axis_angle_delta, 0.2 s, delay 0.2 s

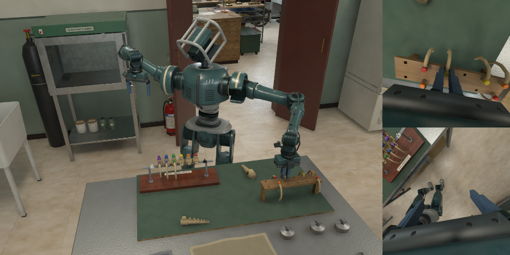R 289 -300 415, 0 0 -100, 0 -100 0, 110. L 414 538 127, 0 0 -100, -50 86 0, 12. Base. Camera 1677 571 1079, -81 -33 -49, -36 93 -3

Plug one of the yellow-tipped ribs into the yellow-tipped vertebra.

right position: 0.0 0.0 0.0
left position: 0.0 0.0 1.1; gripper: 0.0
